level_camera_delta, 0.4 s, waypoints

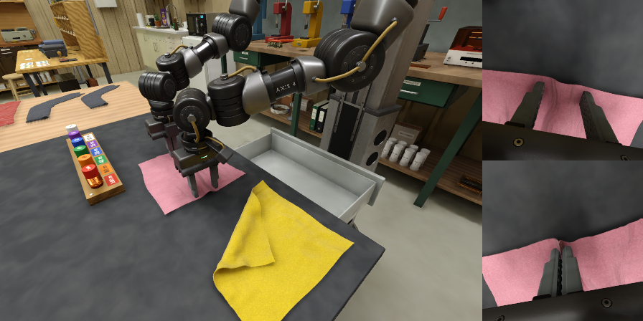R -224 376 591, 0 100 0, 81 0 58, 2. L -101 376 422, 0 100 0, -81 0 -59, 46. Base. Camera 1189, -1 57 82, 100 2 0

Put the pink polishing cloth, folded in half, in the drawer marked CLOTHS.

R501504501500500499498 L501505500501500500489 B500500500
